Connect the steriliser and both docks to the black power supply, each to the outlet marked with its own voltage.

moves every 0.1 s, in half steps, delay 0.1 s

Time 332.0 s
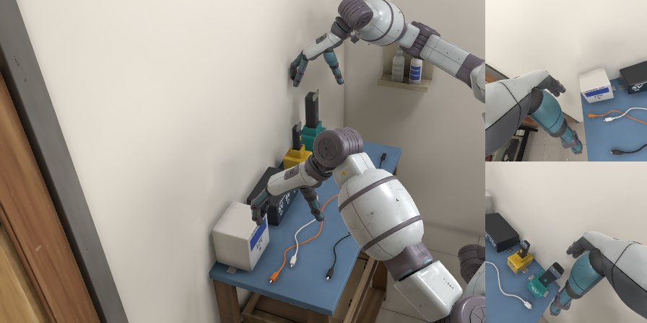C537 R540740668499600500401499512119t521486652i530630654m506630655e637746732 L508741512499600500599501488119t522514652i530370654m506370654e589745425

hold
Li499500500m500502500
Li497500500m500524498
Li495500500m500554482
Li493500499m502566454
Lm503547449
Lm502520464
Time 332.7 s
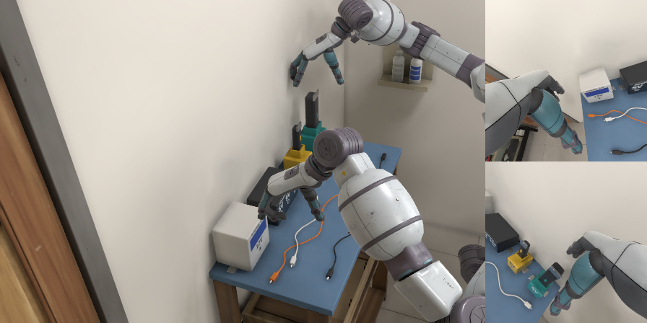C537 R540740668499600500401499512119t521486652i530630654m506630655e637746732 L508741512500600500599500488086t522514652i523374654m508441612e589745425

hold
Lm500502492
Lm500500494
Ri499500500m500498500
Ri497500500m500476498
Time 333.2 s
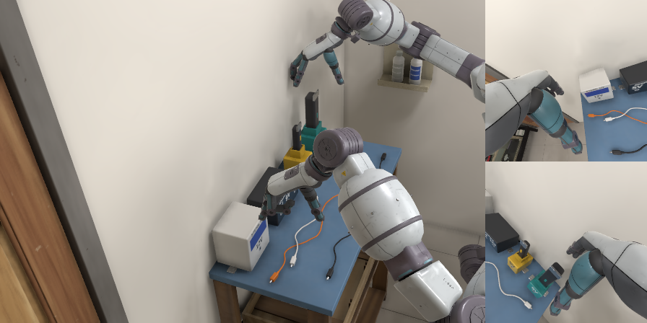C537 R540740668499600500401499512119t521486652i530630654m506630654e637746732 L508741512500600500599500488083t522514652i522374654m508445593e589745425

Ri494500500m501446482
Ri493500499m502434454
Rm502453449
Rm502480464
hold
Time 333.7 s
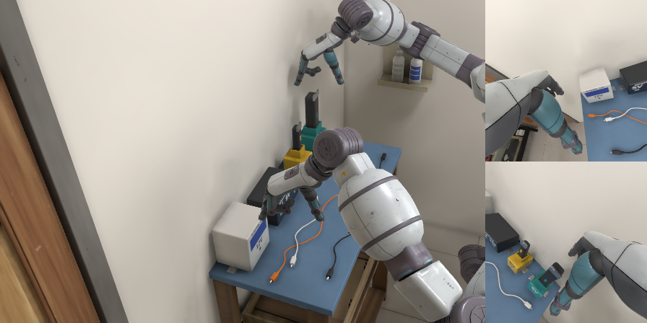C537 R540740668499600500401499512084t521486652i522626654m508556602e637746732 L508741512500600500599500488084t522514652i522374654m508445593e589745425

Rm500498492
Rm500500494
B500502499
B499506497
B499512494
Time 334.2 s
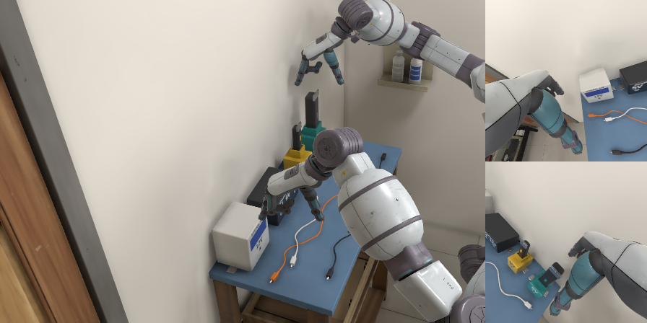C537 R541740668499600500401499512084t521486652i522625654m508555593e637746732 L507741512500600500599500488084t522514652i522374654m508445593e589745425

B499518491
B498524488
B498528485
B498532483
B497535482
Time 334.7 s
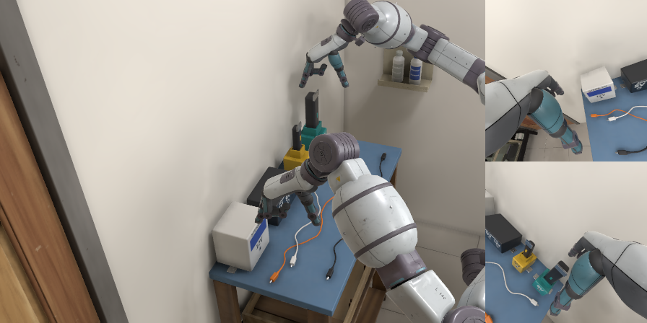C537 R544740663499600500401499516084t521486652i522625654m508555593e643746724 L505741508500600500599500484084t522514652i522374654m508445593e583745419

B497536482
B497537482
B498536482
B498535482
B498532483
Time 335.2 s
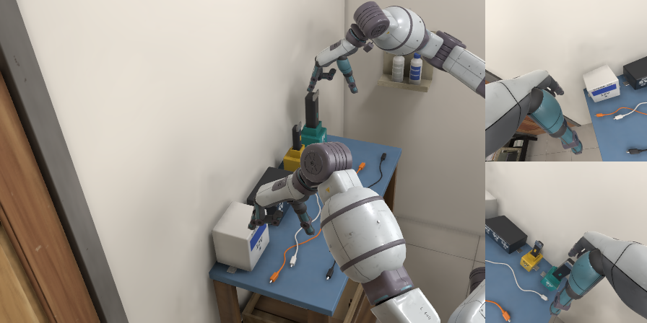C537 R550740653499600500403499523084t521486652i522625654m508555593e654746706 L500741501500600500597500477084t522514652i522374654m508445593e571745406

B498528485
B498523488
B498518491
B499513493
B499507496
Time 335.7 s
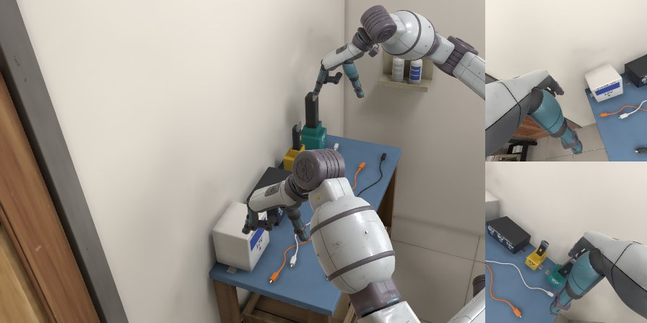C537 R554740647499600501404499527084t521486652i522625654m508555593e659746696 L497741498500600500596500473084t522514652i522374654m508445593e564745400

hold
hold
hold
hold
hold
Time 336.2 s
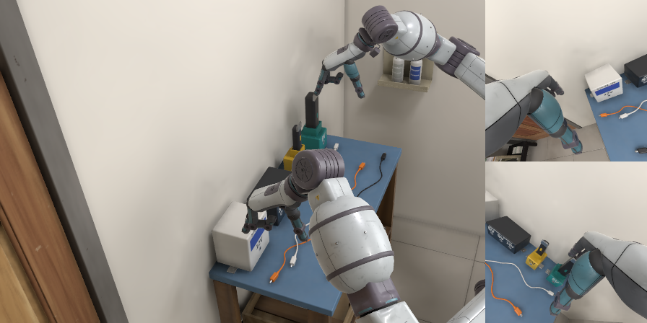C537 R554740647499600500404499527084t521486652i522625654m508555593e660746696 L497741499500600500596500472084t522514652i522374654m508445593e563745400

R498504489498500501500t500502501i499498501 L497496488499500503500t500498501i500502501
R498510479494502502500t500505501i499494500 L493490476497498507500t500495501i500506500
R497516463491504504500t500508501i500491500 L491486455497494509500t500492501i500509500
R493522451489504505500t500510501i500490500 L489480437493494512500t500490501i500510500
R493526440486504505500t500512501i500491500 L475464420490498524500t500488501i500509500
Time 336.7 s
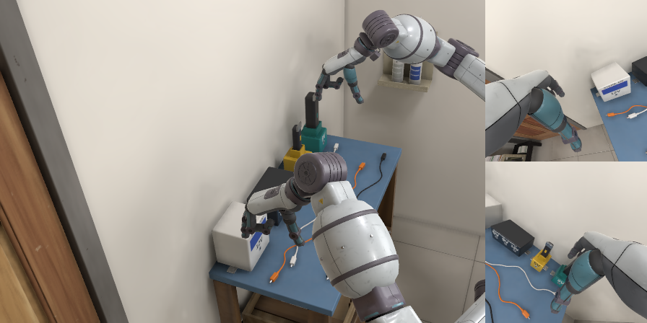C537 R553743640497600495404499529071t521494654i521616654m508555593e659748695 L495738490493600497597506475071t522506654i522384655m508445593e567744395

R491530434483504504500i500490500 L459446412485502539500i500510500
R492532431483504504500t500505499i500489500 L456434399480502545500t499495499i499510500e560482442
R493532432483506507500t500506499i500489500 L460426392475504549500t499494499i499511500e569480438
R493532432483506507500t500508499i500489500 L459406390466508557500t500492499i500511500e575482437
R493532432483506507500t500510500i501490500 L460388394457514565500t500490500i500511500
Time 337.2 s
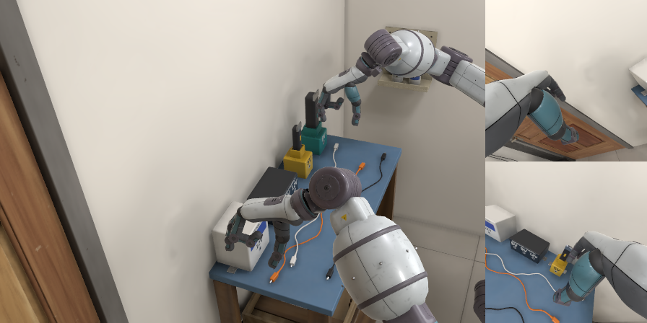C537 R551750624492598482406499534051t522506653i521600655m508555593e655753694 L484722466460590482589534469051t521494653i521399655m508445593e579740384

R492532431482504505500t500511500i501490500 L467376409448516569500t500490500i501511500
R490532432483504507500t500511500i501489500 L478374428441516569500t500489500i501511500
R490532432485506506500t500511500i501489500 L490370456434518569500t500489500i501511500
R490532432485506506500t500510500i501494500 L498370482429518570500t500490500i500505500
R490534432482504505500t500510500i500496500 L508374512424516569500t500490500i500505500
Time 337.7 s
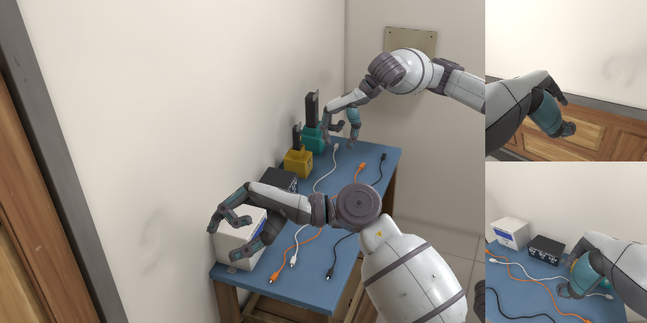C537 R548759603485593467408499539025t522524653i523583655m508555593e647762690 L476683445413525458549551430025t521477653i523417655m508446593e597737372

R488534433482504505500t500510500i500496500 L518382536421514568500t500490500i500504500e516492492
R487534434485506506500t500503500i499500500 L531392556418512568500i500501500
R485534432483506507500t500506498i501492498m500500499 L544402564416510569500t501494499i501509498m500500499
R484534431483504507500t500501500i500499500m500499500 L556422571416508569500t500499500i500501500m501500500
R484534434485504506500t500503500 L562436577416506569500t500498500
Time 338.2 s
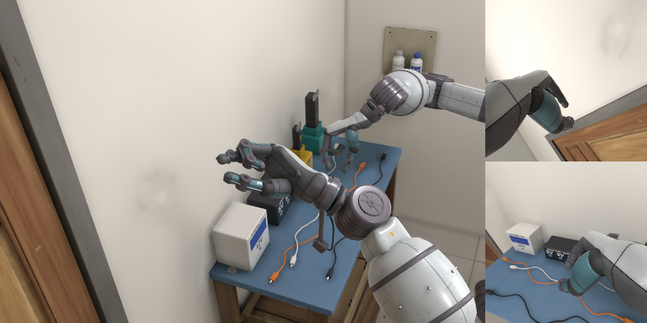C537 R544768585479586453410501543012t522534652i524577654m508554592e639773684 L485652459420445477522507403011t521466653i524424654m508445592e600736370

R483530439485504506500t500502501m500500501 L562460577420502564500t500496499i500503499
R483528444486504505500t500502500i500498500 L560476573427500560500t501487497i502512497m500500496
R482526449486504505500t501511497i502488497m500500497 L557494570432500556500t500499500i500498500m499500500
R482526452489504505500t500501500i500499500m500500499 L555508567437502553500t500499500i500499500m499500500
R480524453489504505500t499499501i499504501m500500501 L553518563437502550500t500505502i499492502m500500502
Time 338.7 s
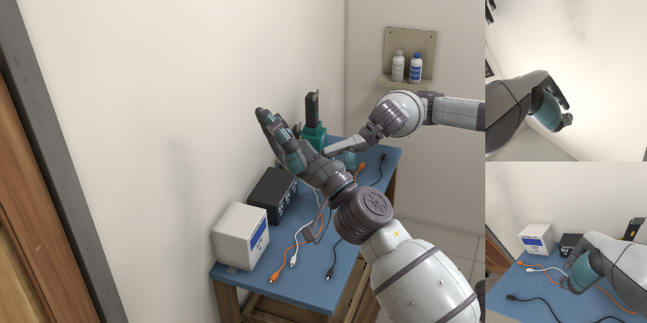C537 R539775570474579444411502546002t522540652i524572653m509554591e632784676 L503646480459412526532459414005t522461652i524424654m508446592e603734369

R475526449489504505500m500500502 L553536563431500554500t500503501i499496501m500500501
R468532446486506505500 L558558567420500564500
R460532445486506505500i500501500 L553584563414500566500
R455534444486504505500 L544598554412502567500
R454532447487504506500 L535612537413504564500
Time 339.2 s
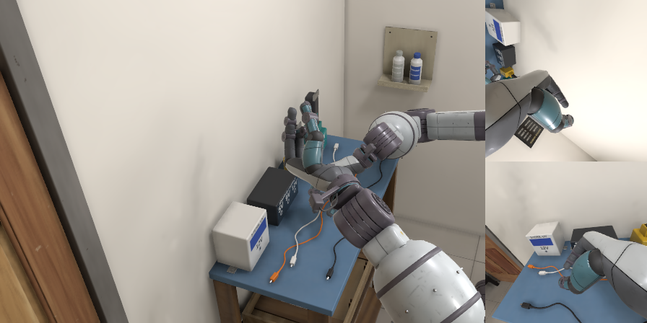C537 R531781557469572437413504548010t521536654i523579655m509554593e626793668 L517661497498435576559438448010t522463653i523421655m508445593e605732368

R453534449487504506500 L523622520412506560500
R454536447489504505500 L512630499410508556500
R494502502500500500500 L490494500508500494500 B500500500
hold
hold
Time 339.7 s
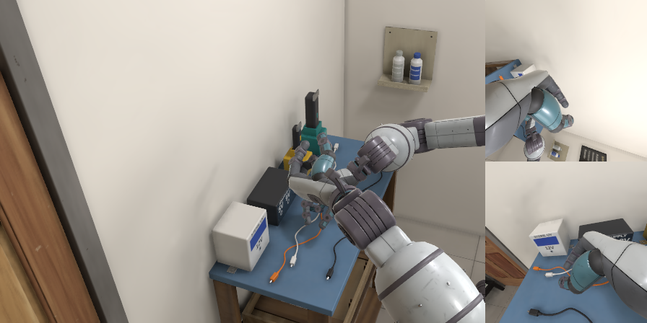C537 R526785551466568435413505550010t521536654i523579655m509554593e623799661 L522676502514468594575441469010t522463653i523421655m508445593e605733368

hold
hold
R498504501
R506502501
R511502502
R514500503
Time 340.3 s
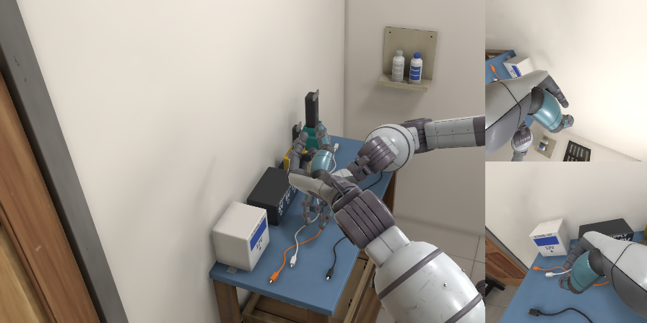C537 R527785551466568435413505550010t521536654i523579655m509554593e623800661 L522677501513467594575441469010t522463653i523421655m508445593e605733368

R511500502
hold
hold
hold
R495504496
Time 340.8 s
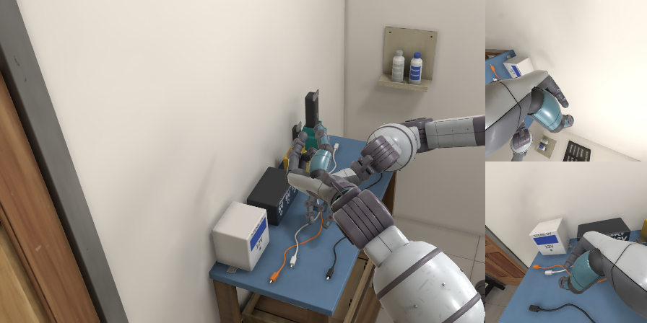C537 R529785552466568435413505550010t521536654i523579655m509554593e624800662 L521676502513467594575441469010t522463653i523421655m508445593e605733368

R490508492498500501500
R481512486
R477516484498502501500
R475516481498502501500
R474518476496500501500
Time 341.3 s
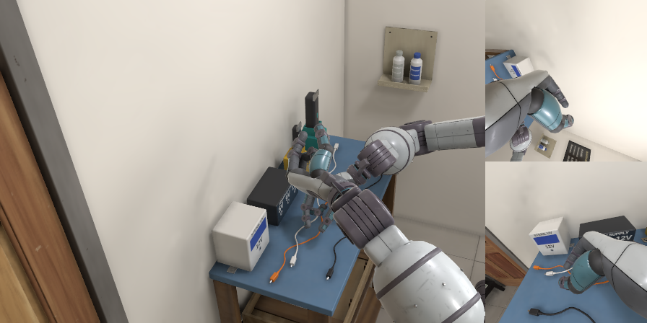C537 R525787550465567434414505550010t521536654i523579655m509554593e623802659 L522676502513467594575441469010t522463653i523421655m508445593e604732369

R469520475
R468524474497500499500
R494506502502500499500 B500500500
R493504500
hold
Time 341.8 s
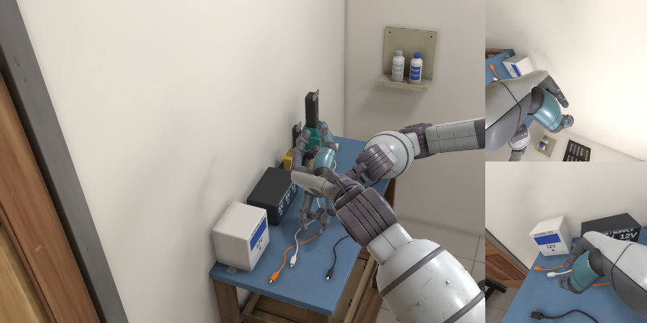C537 R524789548465566434414505551010t521536654i523579655m509554593e623803658 L523676502514467594575441469010t522463653i523421655m508445593e605733369

hold
hold
R498506501
R506502501
R508502502
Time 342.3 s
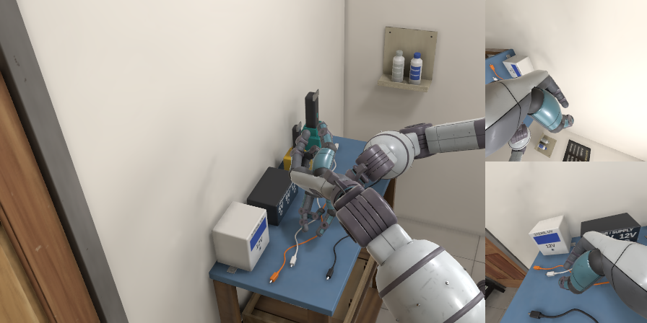C537 R525789548465566434414505551010t521536654i523579655m509554593e623803658 L523676501513467594575441469010t522463653i523421655m508445593e605732368

R507498503
hold
hold
hold
hold
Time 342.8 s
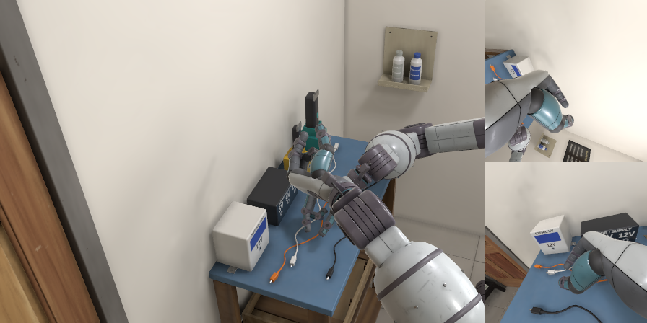C537 R526789548465566434414505551010t521536654i523579655m509554593e624803659 L522676501513467593575441469010t522463653i523421655m508445593e605733369

R499492503 B500500500
R499484498
R484492484498500501500
R467508469494500502500
R461530457494500502500
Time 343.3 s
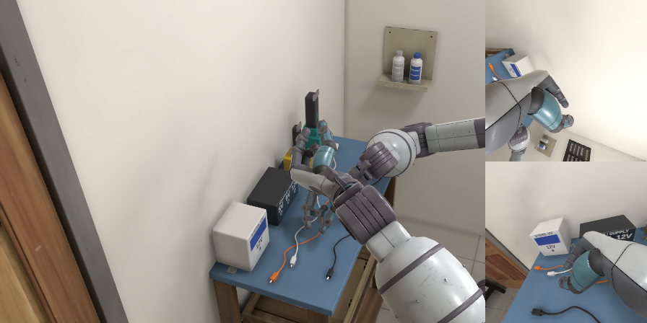C537 R526786549464566434414505551010t521536654i523579655m509554593e622802658 L524675504514468594575442468010t522463653i523421655m508445593e604732369

R488508496502500499500 L481510494 B500500500
R488506496
hold
hold
L490506500
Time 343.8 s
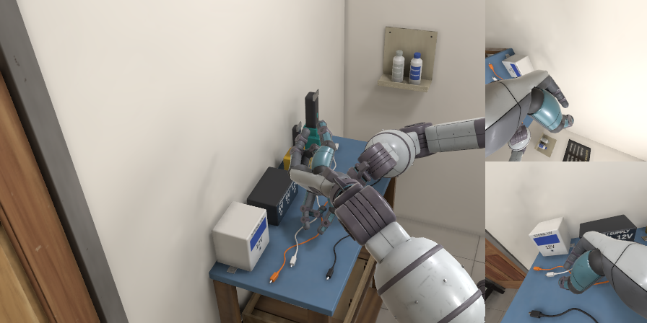C537 R525787549464566434414504552010t521536654i523579655m509554593e623802658 L523675503514467594575441468010t522463653i523421655m508445593e604732369

R496506501
R503504501
R508504502
R513500501
hold
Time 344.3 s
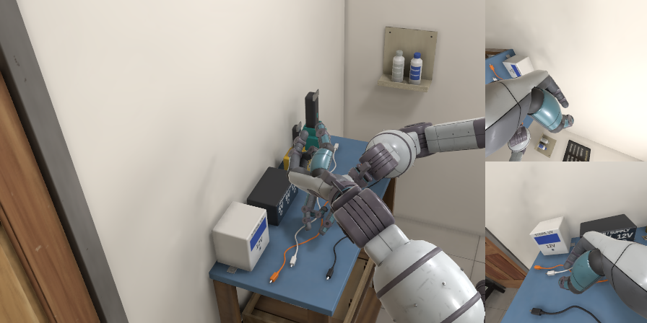C537 R527788548464566434414504551010t521536654i523579655m509554593e624803659 L522676502514467594574441469010t522463653i523421655m508445593e604732369

R494502502 B500500500
R489504498
R486508493
R478514486497500499500
R475518481
